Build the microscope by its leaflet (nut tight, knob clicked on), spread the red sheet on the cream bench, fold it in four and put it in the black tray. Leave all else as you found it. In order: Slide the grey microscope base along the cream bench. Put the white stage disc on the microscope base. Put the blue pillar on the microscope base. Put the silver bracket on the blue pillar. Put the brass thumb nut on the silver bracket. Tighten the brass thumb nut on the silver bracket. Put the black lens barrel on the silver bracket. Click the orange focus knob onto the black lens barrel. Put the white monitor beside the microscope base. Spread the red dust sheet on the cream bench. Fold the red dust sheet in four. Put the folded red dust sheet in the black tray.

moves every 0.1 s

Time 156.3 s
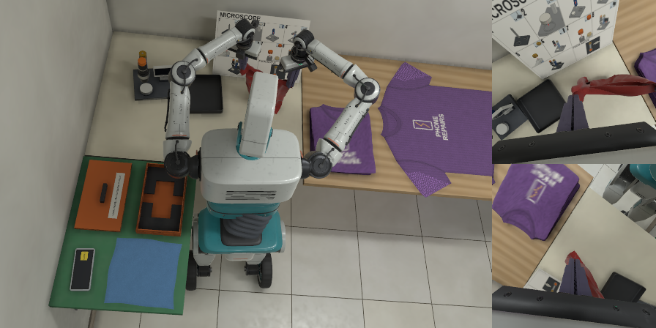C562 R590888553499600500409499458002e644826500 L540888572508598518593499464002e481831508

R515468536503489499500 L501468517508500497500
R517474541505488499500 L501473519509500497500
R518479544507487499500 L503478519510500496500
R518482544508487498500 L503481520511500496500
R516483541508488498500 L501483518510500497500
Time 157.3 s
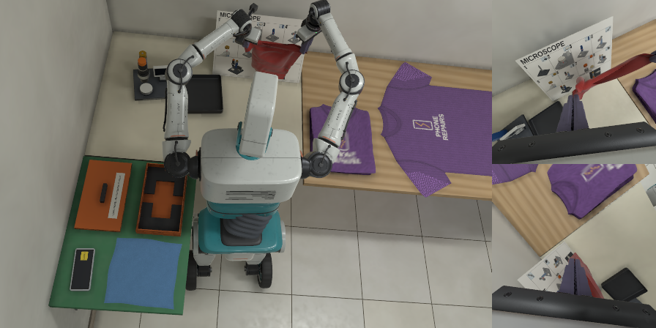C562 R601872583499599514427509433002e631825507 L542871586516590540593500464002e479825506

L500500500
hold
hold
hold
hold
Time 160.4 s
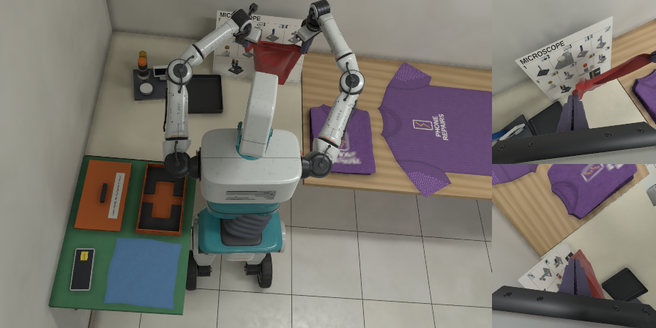C562 R602872583499599514427509433002e631825507 L542871586516590540593500464002e479825506

R501508484497500500500e512498493 L498508485493500503500
R502514473495500500500 L497514474488500505500
R502519464493500500500 L495520464484499507500e507500499
R503524459491501500500 L494524459482499507500
R503527457491501499500 L494526458483500507500
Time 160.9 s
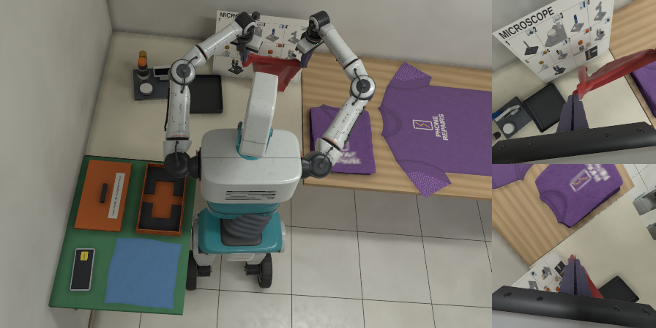C562 R602880568499600505427503432002e642826502 L540880570508598518593499464002e482826506

R502531460 L494530461488500505500
R501533463497500499500 L494534464493499504500
R501535464 L495536465496499503500
R501537465e522511485 L496537467497499502500
R501538465e520512486 L496537467
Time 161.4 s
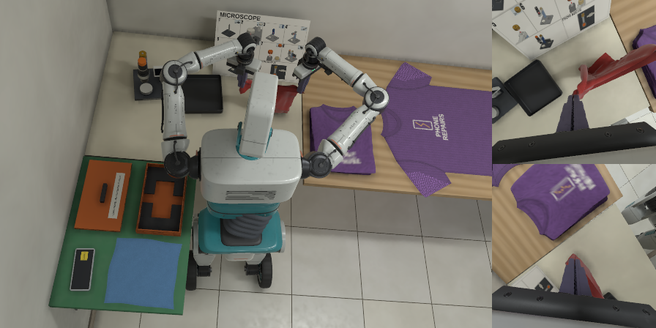C562 R602898548500600501427500432002e655832494 L539898551503600506593500463003e473830507

R501538466e518513487 L495537467497500501500
R501538466e516513488 L495538467497500502500e490507501
R501537466e515514489 L496538467497499502500
R501537466e514515490 L496536467498499502500
R501536466e511512491 L496536468498499502500
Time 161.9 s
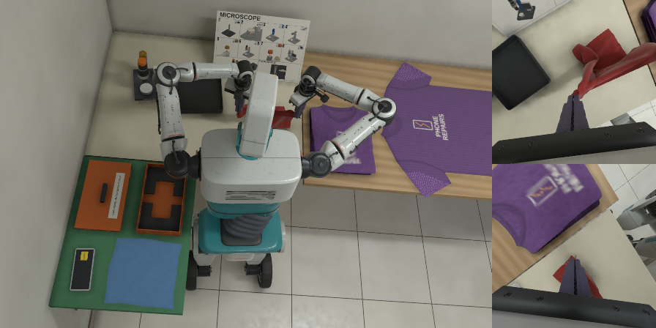C562 R601918530499600500427500432002e663840488 L539917533501600502593499463003e468834508

R501533468 L496534470
R501530470 L496530471
R501527472 L496527473499500501500
R501525474 L496525475
R501524474 L497524475
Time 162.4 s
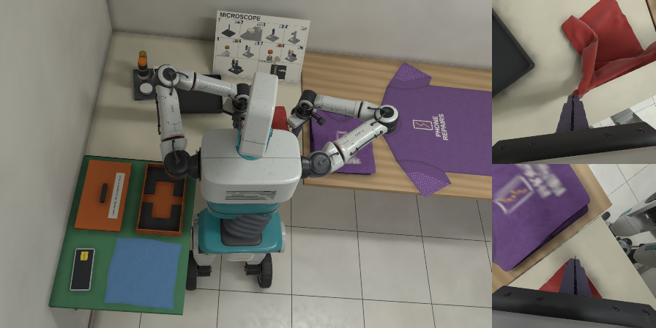C562 R600933515499600500427500432002e667846485 L538933518501600500593499463003e467839510

R501523474 L497523475
R502522476499501499500 L496522477
R501521479498501499500e504514499 L496521479
R501519481496500499500e502514501 L497519482
R502516484496500499500 L497516485
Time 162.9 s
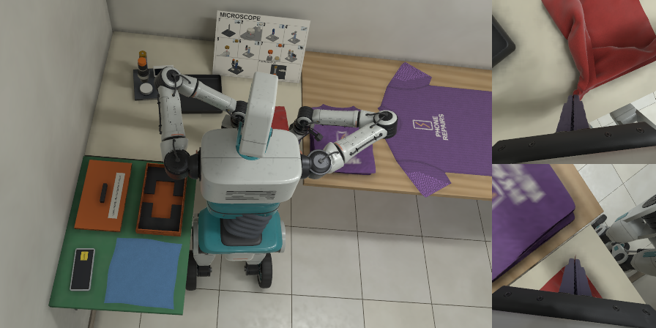C562 R600945503499600498426498432002e668852484 L538944506501600500593499463003e470844511

R502512489497500499500 L497512489e506501501
R502508493497500499500 L497508493e504501501
R502504496 L497504496e501502501
Le501500500
L497501500
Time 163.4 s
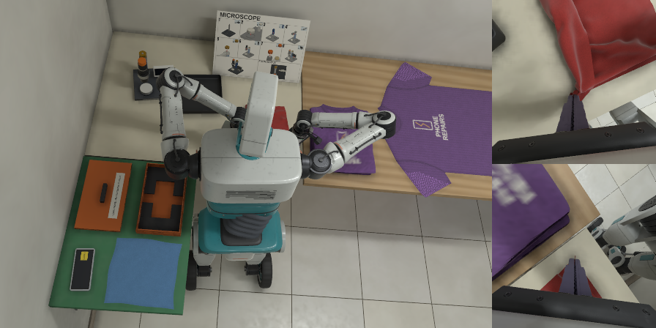C562 R600948500499600494427495432002e668854485 L537948503501600500593499463003e471845512

hold
hold
hold
hold
hold
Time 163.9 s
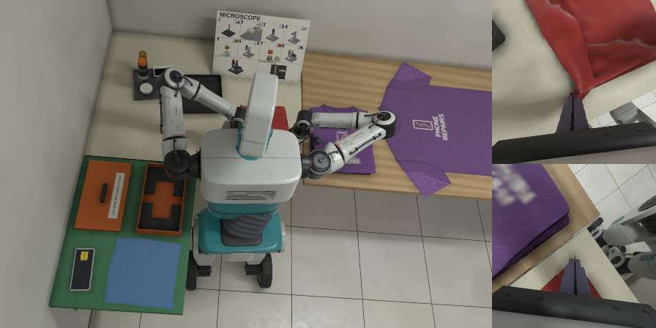C562 R600948500499600494427495432002e668854485 L537948503501600500593499463003e471845511

hold
L497501500500499501534
L497501500500498501500
hold
L498499500500500501500
L501494500
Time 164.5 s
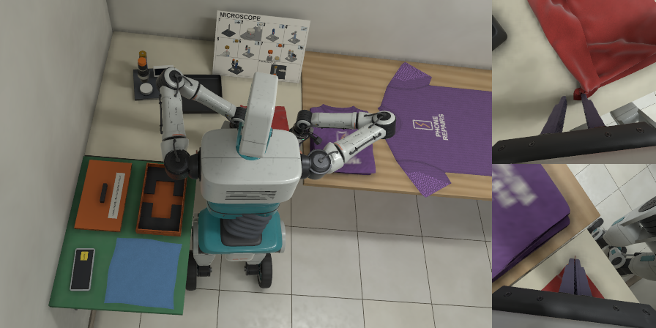C562 R600948500500600494426496433002e668854485 L537948503500600500593500464037e471845511

L501488500
L500482500
L500479500
L500481500
L500485500
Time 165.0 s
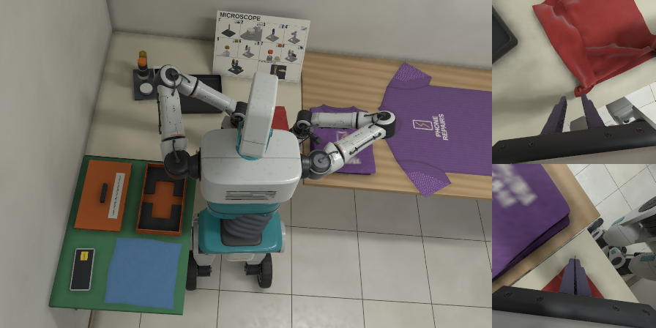C562 R600948500500600494426496432002e668854485 L537938503500600500593500464037e469840510

L500492500
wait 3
L500500500
hold
hold
L500497500
L500491500
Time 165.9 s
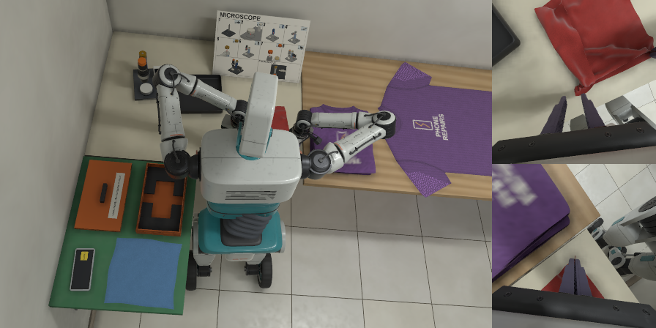C562 R600948500500600494426496432002e668854485 L537936503500600500593500464037e468838509

L505487505501501500500
L513485515502503499500
L522490525504506497500
L530499533505508496500e518503504
L535505538506509496500
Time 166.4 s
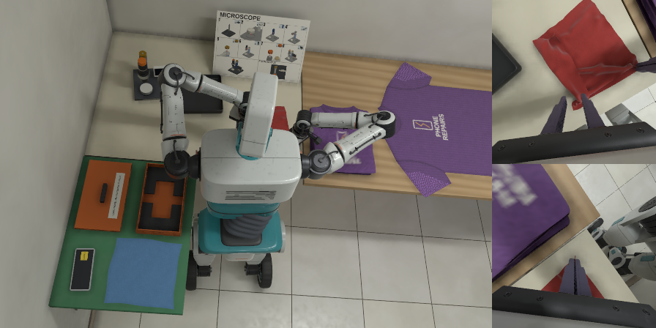C562 R600948500500600494426496432002e668854485 L548932515505600506589498455037e473837510

L536506540507509495500
L536506540507509495500
L535506540507509495500
L536506539507509495500
L537505540508509495500
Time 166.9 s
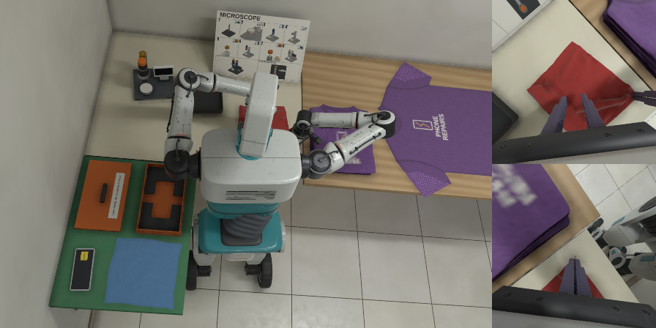C562 R600948500500600494426496432002e668854485 L567935536515598516580498440037e485845512

L536505540508509495500
L536505540507510494500
L536506539507509494500
L535505537507508495500
L529504531506507496500
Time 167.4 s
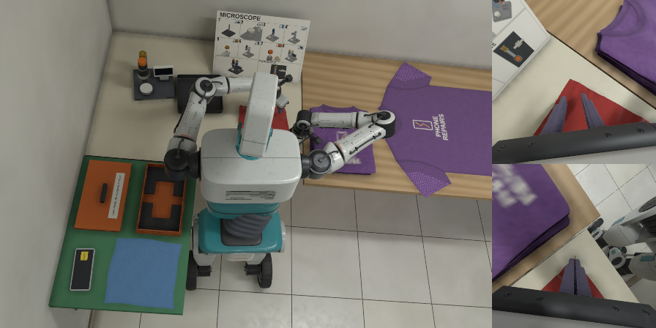C562 R600948500500600494426496432002e668854485 L586938557526594523569499427037e500856512

L520503522505505497500
L511502513504503498500
L505500505
hold
hold
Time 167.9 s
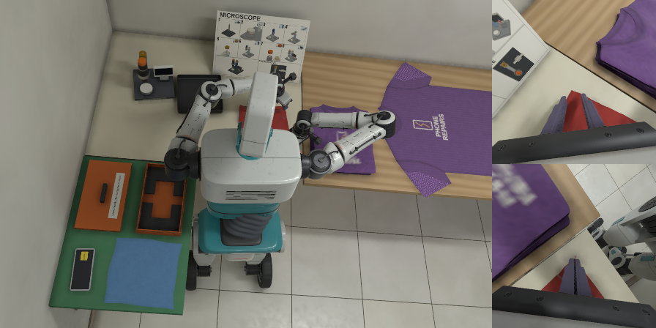C562 R600948500500600494426496432002e668854485 L590938561529592526566500425037e505860510

hold
hold
Le499509501
Le497517501
Le496518500
L500501501e498515499
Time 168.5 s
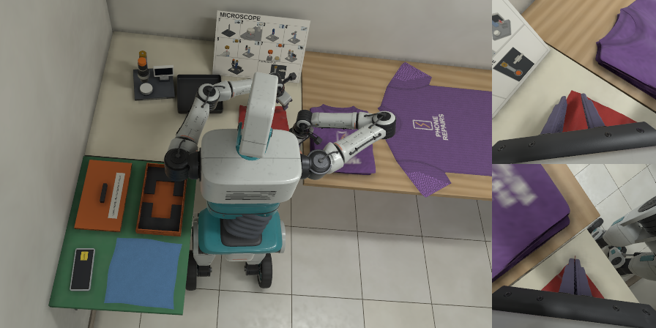C562 R600948500500600494426496432002e668854485 L590938561529592526566500425037e504865510

L500505501e501511499
L500509500500499500500e501508499
L501513500500498500500
L501517501500497500500
L501517501
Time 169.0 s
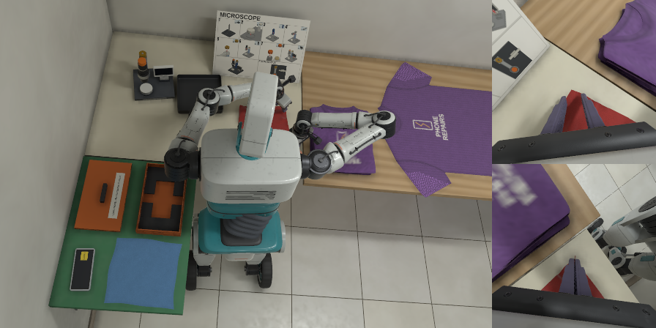C562 R600948500500600494426496432002e668854485 L590944562528592526568500427037e505870509

L501514500
L500510500
L500505500
L500502500
hold
hold
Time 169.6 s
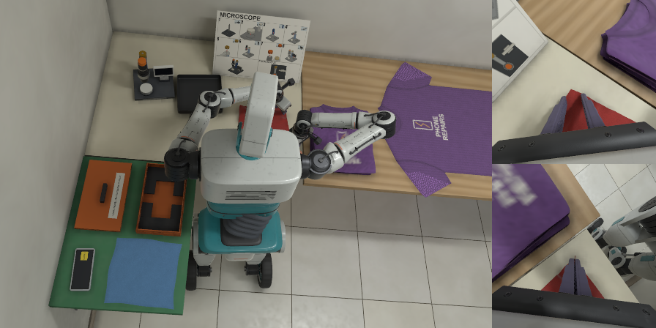C562 R600948500500600494426496432002e668854485 L591948562528592527568500427037e506873509

L500502500500499500490
L500502500500499500490
L500502500500499500490
L500502500499499500490
L500502500499499500490
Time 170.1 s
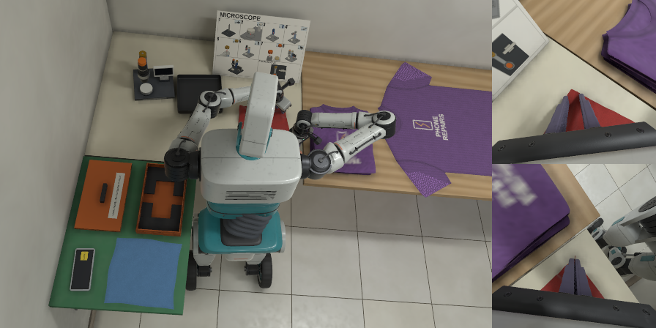C562 R600948500500600494426496432002e668854485 L591948562528592527570500428027e506872509

L500502500500500500490
L500502500500501500490
L500502500500502500492
L500502500500501500492
L500502500500500500495
hold
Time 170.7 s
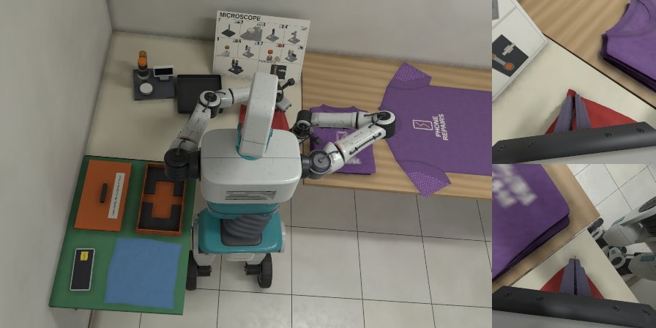C562 R600948500500600494426496432002e668854485 L591948562528592527569500427008e506873509

hold
hold
hold
hold
hold
R500492500499499500500 L498494498499499500500
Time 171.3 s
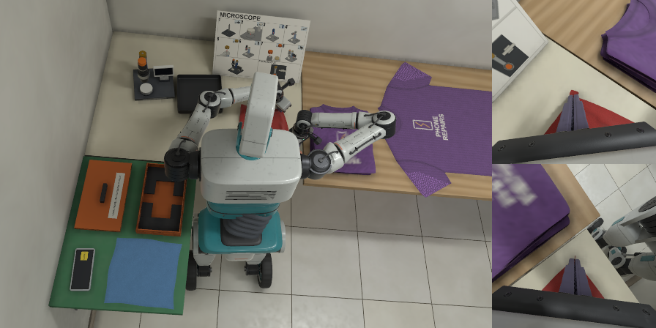C562 R600948500500600494426496432002e668854485 L591948562528592527569500427002e506873509

R500482500498497500500 L496483496499497501500
R500469500497495500500 L493468493500496501500
R500459500496493500500 L490458488499494501500
R500454500498488501500 L484454484496489502500
R500454500500483501500e501481492 L480453480493485504500
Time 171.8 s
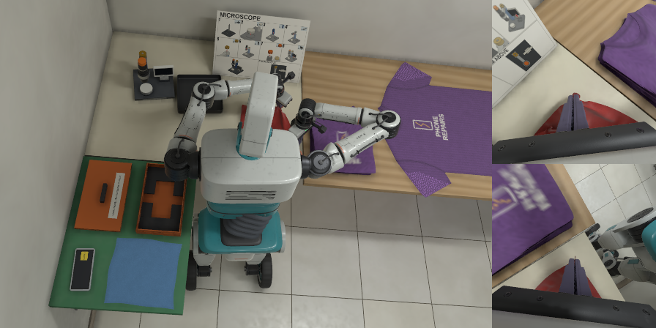C562 R600931500500600490435493424002e670848481 L586931557524593528576500435002e499861512

R501455500501480501500 L477454476491484504500
R501455500501480501500 L476455474490483504500
R500455500502480501500 L475456473489482505500
R500455500503479501500 L475455473489482505500
R500456500502479501500 L476455473489482504500
